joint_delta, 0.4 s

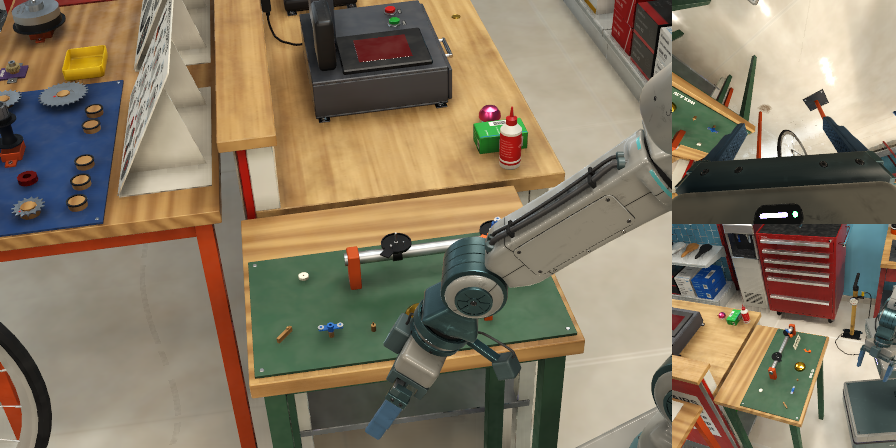R joints -19 -8 39 138 5 23 14, 260 322 204, 28 34 -90, -66 75 8, 110. Torso joints 561. Camera -450 691 1080, 73 -32 -60, -46 -89 -8

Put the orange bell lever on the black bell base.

R669548588499810318765500
